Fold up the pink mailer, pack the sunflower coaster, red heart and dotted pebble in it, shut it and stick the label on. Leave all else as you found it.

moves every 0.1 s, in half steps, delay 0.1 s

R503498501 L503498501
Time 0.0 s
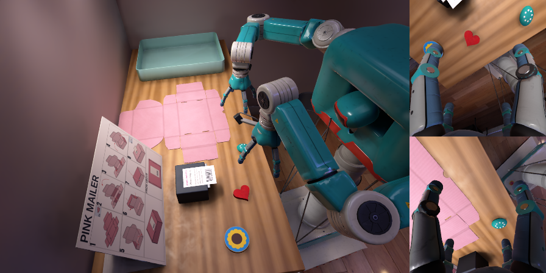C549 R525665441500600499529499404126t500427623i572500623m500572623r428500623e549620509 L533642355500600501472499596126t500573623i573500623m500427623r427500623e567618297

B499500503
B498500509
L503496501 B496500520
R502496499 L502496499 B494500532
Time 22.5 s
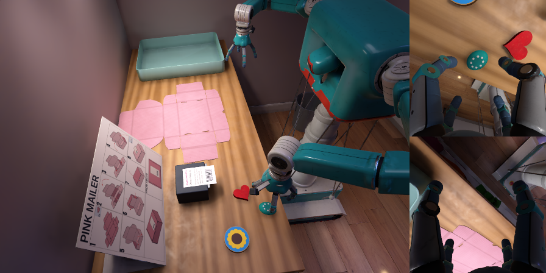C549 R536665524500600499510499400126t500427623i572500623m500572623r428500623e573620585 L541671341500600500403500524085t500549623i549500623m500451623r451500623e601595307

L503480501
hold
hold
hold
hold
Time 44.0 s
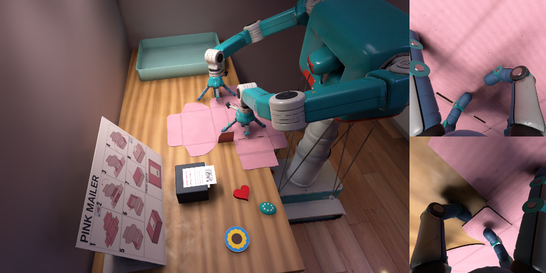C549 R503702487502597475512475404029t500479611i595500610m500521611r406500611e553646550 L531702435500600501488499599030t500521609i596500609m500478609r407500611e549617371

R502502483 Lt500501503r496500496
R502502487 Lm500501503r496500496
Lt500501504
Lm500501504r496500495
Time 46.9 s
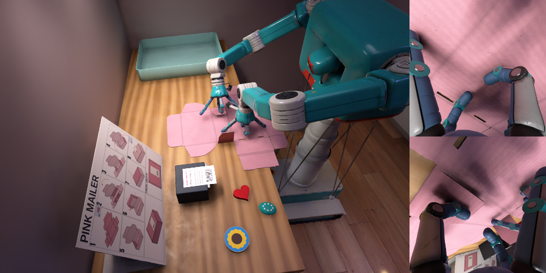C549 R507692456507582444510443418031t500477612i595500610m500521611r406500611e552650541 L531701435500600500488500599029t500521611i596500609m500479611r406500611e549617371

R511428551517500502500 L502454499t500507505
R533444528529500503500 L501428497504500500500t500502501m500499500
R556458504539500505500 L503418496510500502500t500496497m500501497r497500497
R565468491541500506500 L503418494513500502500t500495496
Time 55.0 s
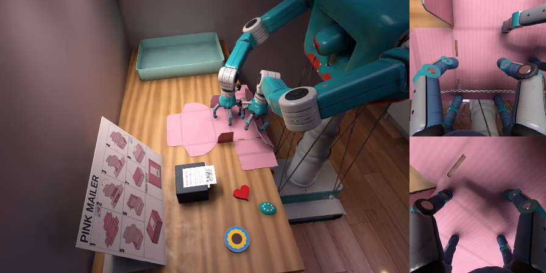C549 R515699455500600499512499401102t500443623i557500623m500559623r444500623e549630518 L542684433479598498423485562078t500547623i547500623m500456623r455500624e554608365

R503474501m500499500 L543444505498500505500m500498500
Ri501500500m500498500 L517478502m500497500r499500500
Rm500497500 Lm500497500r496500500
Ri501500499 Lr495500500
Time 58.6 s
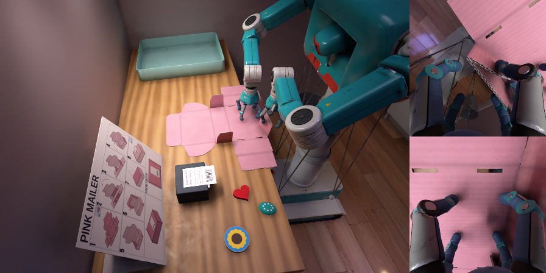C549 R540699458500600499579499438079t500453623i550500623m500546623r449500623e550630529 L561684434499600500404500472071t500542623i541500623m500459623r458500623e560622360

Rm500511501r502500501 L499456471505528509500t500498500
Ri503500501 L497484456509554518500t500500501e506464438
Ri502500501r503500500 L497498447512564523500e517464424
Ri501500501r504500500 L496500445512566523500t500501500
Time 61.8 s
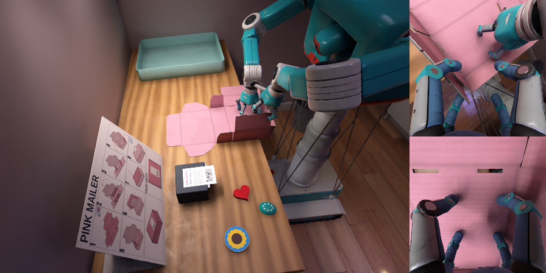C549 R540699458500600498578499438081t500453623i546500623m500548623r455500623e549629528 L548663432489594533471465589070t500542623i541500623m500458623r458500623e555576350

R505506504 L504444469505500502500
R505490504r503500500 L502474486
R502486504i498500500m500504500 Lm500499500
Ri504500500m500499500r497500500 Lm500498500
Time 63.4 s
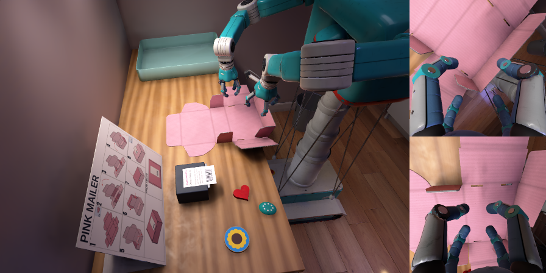C549 R513674471520598493576481438039t500475623i524500623m500528623r476500623e542613534 L542663433497597523510478597080t500547623i547500623m500453623r454500623e552573361

R474498516496500493500t500498501i504500501m500499501r496500501 L466550525471576506500
R497520504 L471562522476564506500e485542584
R503544501i505500502r495500502 L480578517481546503500
R503548501 L489600508488526504500
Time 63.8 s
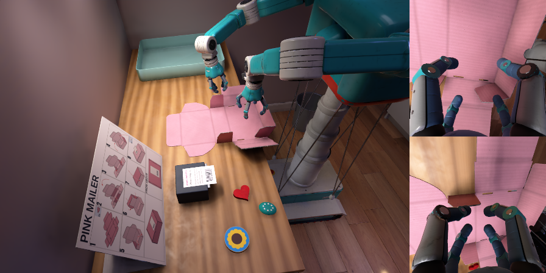C549 R507677474525596490575474439035t500476623i524500622m500524623r476500623e542615531 L535676437501600503556497583080t500547623i547500623m500453623r454500623e549583378

R500536500 L496614502496510502500
R502528499 L502584499
R502524499 L502532499
R503516501
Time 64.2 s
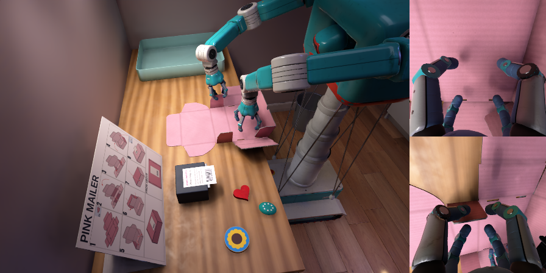C549 R507686474525596490575474439035t500476623i525500623m500524623r475500623e543618529 L534695438500600500563500578080t500547623i547500623m500453623r454500623e549596383

hold
hold
hold
R502496499503498501500t500505500i495500500m500496500r505500500 L503508501
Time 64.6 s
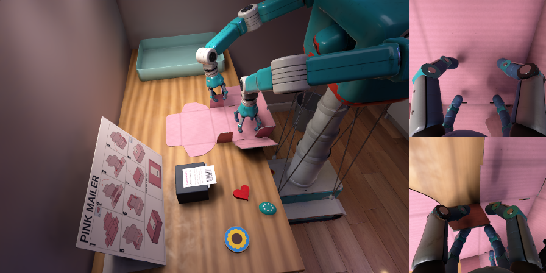C549 R507687474525596491575475439035t500476623i525500623m500524623r475500623e544619529 L534695438500600500563500578080t500547623i547500623m500453623r454500623e549596383

R503496496505498502500 L503518501
R502498495507500501500t500505500i495500500m500496500r505500500 L503524501
R501498497507500501500t500505500i495500500m500495500r506500500 L503522501
R501496497507500501500t500505500i495500500r505500500 L504518500i501500501
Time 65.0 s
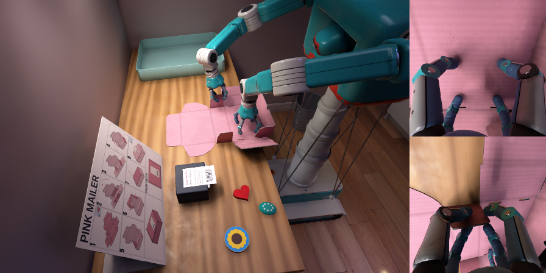C549 R507687474525597495575477438026t500481623i520500623m500521623r480500623e543618527 L534698438500600500562500578080t500547623i546500622m500453623r453500623e550598384

R500498496507500501500t500505500i495500500m500495500r506500500 Lm500500501
R500500496507498501500t500505500i494500500m500495500r506500500 Lr501500501
R500500496t500505500i494500500m500495500r506500500 Li502500502
R500498496504500500500t500505500i494500500m500495500r506500500
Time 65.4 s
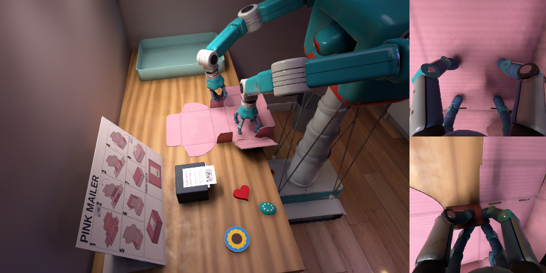C549 R507687473524597500576481438015t500487623i514500624m500515623r486500624e543618524 L534698438499600500562500578080t500547623i546500622m500453623r453500622e550598384

R500498496507500501500t500505500i494500500m500495500r506500500 Lt500500501
Rt500505500i494500500m500495500r506500500 Li503500502
R503498501501500502500t500500499i493500499m500495500r501500499
R516496505498500510500t500501499i497500498m500498499r503500498 Lr502500501
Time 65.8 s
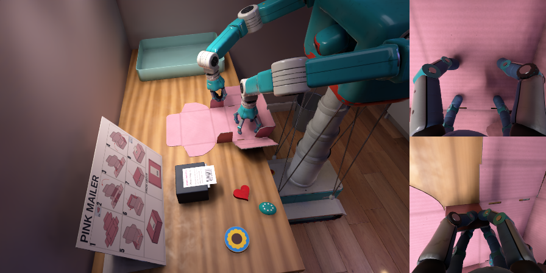C549 R507687472523597503576484437006t500491624i509500625m500511624r490500625e542617523 L534698438499600501562500578080t500547623i545500623m500453623r452500623e550598384

R532496506499500519500t500515491i480500486m500481488r523500485 Li504500501
R541498506499500523500t500526482i466500470m500468472r537500469
R543502505499500523500t500531472i460500455m500461458r543500453 Li505500502
R545508504496500522500t500530473r541500455 L503520496r503500502
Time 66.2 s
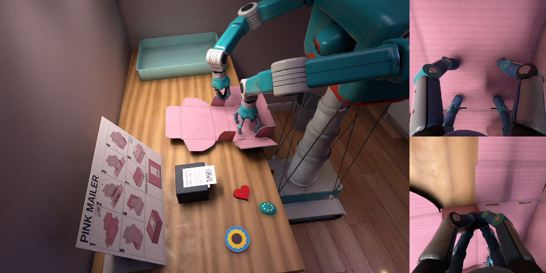C549 R513687473509600502578494437001t500493622i507500623m500508622r493500623e545619535 L534698439499600501563500578080t500547624i545500623m500453623r452500623e550598384

R544516502496498522500r540500456 Li506500501
R545526504498498522500t500529474 Lr504500501
R543536505499500521500t500529475 Lt500500499i507500501
R541546506500500518500
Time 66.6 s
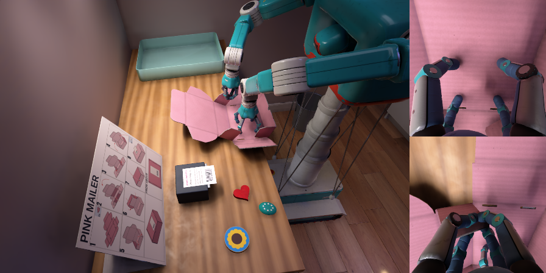C549 R520688474489599499577508437001t500494622i506500623m500508622r493500623e548621543 L534698439499600501563500578080t500547624i545500623m500453623r452500623e550598384

R535554507499498516500 L502516495i508500501r505500501
R526552507499498512500e515524508 L500500496
R512540505500498504500e510516502 L500482496
R502526504502498499500 L497480499r501500500
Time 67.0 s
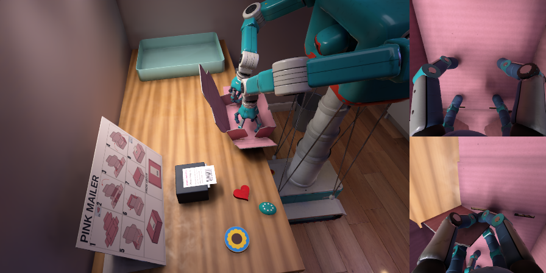C549 R526694474475597497575517437001t500494622i506500623m500508623r493500623e551625545 L535698438500600500563500578080t500547623i550500624m500453623r456500624e549597383

Li497500499r498500499
Li495500499r497500499
hold
hold
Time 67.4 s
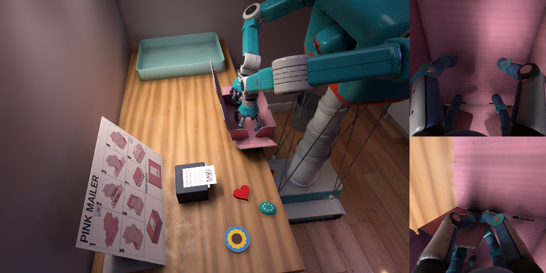C549 R526695474474596496576518437001t500494622i506500623m500508623r493500623e551625546 L535696438500600500563500578080t500547623i548500623m500453624r454500623e549596383

L500498500
R499518503502500499500 Li499500500
R502520504503500505500
R502520504502500508500
R502520504500500509500
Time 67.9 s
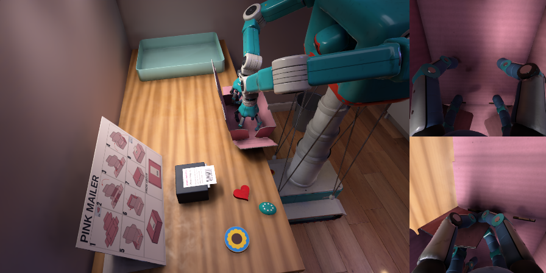C549 R527695474469595496574521437001t500494622i506500623m500508623r493500623e552627546 L535695438500600500563500578080t500547623i547500623m500453624r454500623e549596383

R504518503501498511500
R504516503501498511500
R503516501501500511500
R503514501501500511500
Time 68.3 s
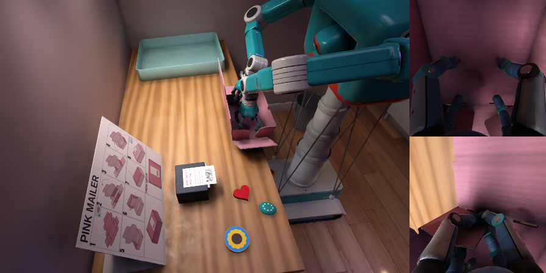C549 R527696474458591495571529436001t500494622i506500623m500508623r493500623e554629547 L535696438500600500563500578080t500547623i547500623m500453624r454500623e549596383

R503512501502498508500
hold
hold
R500508500501500497500
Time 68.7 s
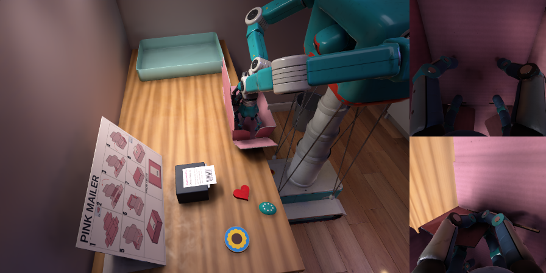C549 R528697474454589494570532436001t500494622i506500623m500508623r493500623e555630547 L535696438500600500563500578080t500547623i547500623m500453624r454500623e549596383

hold
hold
L505442497500484500500t500508500i508500500m500492499r491500500
L516390492500466500500t500517500i516500500m500483499r483500500
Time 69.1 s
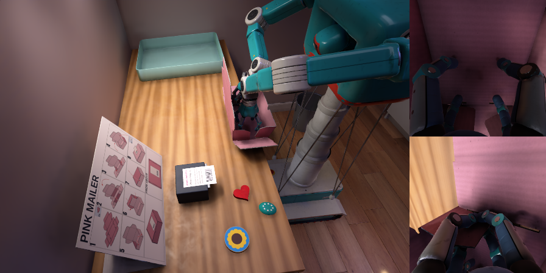C549 R528697474454589494570532436001t500494622i506500623m500508623r493500623e555630547 L535695438500600500562500579081t500547623i547500623m500453624r453500623e549593382

L530392475501444502500m500485500
L545424461500428500500t500509500m500490500
L550440453500418500500e508434460
L550448449500418500500
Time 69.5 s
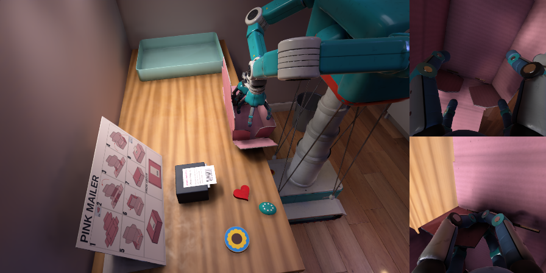C549 R528697474454589494570532436001t500494622i506500623m500508623r493500623e555630547 L542674432499600501522500598112t500563623i562500623m500437623r438500623e549575372

L542468433505430497500
L535488416512444494500
L531498409517452493500
L530498410517454493500
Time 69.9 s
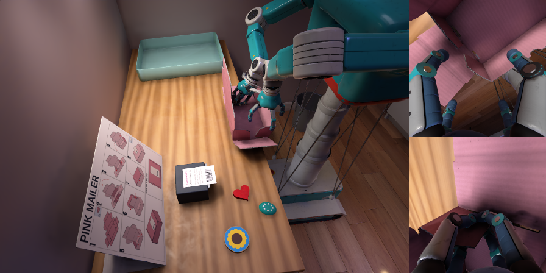C549 R528697474454589494570532436001t500494622i506500623m500508623r493500623e555630547 L551669414501600509469492595113t500563623i563500623m500437623r437500623e555570352

L530498410515454494500
L531498412515454494500e569496394
L531498409517452493500
L530500410515454494500
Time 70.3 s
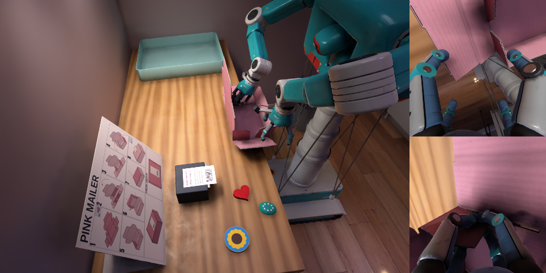C549 R528697474454589494570532436001t500494622i506500623m500508623r493500623e555630547 L557668397500598520441484579113t500563623i563500623m500437623r437500623e571570328

L523514411512466496500
L519532416508476498500
L510562432504488498500e535528468
L505580457e495542496
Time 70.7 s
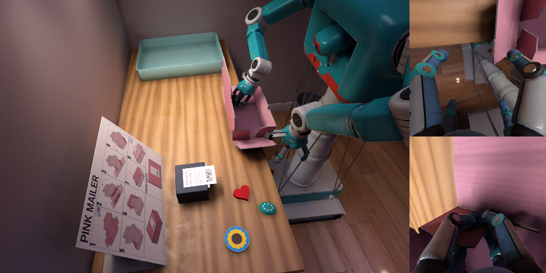C549 R528697474454589494570532436001t500494622i506500623m500508623r493500623e555630547 L561674378497596527424480562113t500563623i563500623m500437623r437500623e586574315

L497560508
L496526552
L493492569
L495470568
